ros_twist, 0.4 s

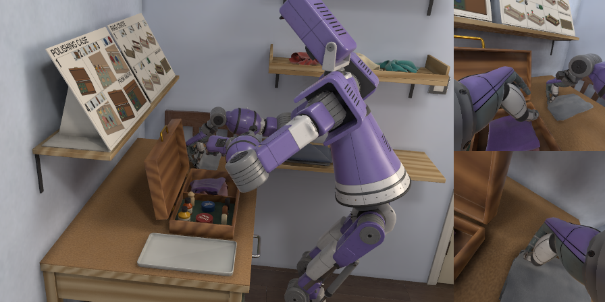R 611 -73 33, -11 5 -99, 98 19 -10, 0, tips 15 39 123, 17 54 124, 7 45 63, -10 43 55. L 459 55 161, 32 -62 -72, -95 -20 -26, 26, tips 15 -19 124, 15 -75 125, 6 -44 74, -10 -41 66. Base. Camera -147 1474 826, 34 -85 -39, -92 -39 5

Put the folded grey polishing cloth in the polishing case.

right_twist: {linear: {x: -0.010, y: -0.022, z: 0.062}, angular: {x: 0.28, y: -0.06, z: 0.00}}
right_gripper: {position: 0.000}
right_thumb: {thumb_x: 0.000, thumb_y: 0.000, thumb_z: 0.000}
right_index: {index_x: -0.001, index_y: -0.002, index_z: -0.001}
right_middle: {middle_x: 0.000, middle_y: 0.000, middle_z: 0.000}
right_ring: {ring_x: 0.000, ring_y: 0.000, ring_z: 0.000}
left_twist: {linear: {x: 0.000, y: 0.000, z: -0.001}, angular: {x: 0.00, y: 0.00, z: 0.00}}
left_gripper: {position: 0.026}
left_thumb: {thumb_x: 0.000, thumb_y: 0.000, thumb_z: 0.000}
left_index: {index_x: 0.000, index_y: 0.000, index_z: 0.000}
left_middle: {middle_x: 0.000, middle_y: 0.000, middle_z: 0.000}
left_ring: {ring_x: 0.000, ring_y: 0.000, ring_z: 0.000}
cmd_vel: {linear: {x: 0.000, y: 0.000}, angular: {z: 0.000}}
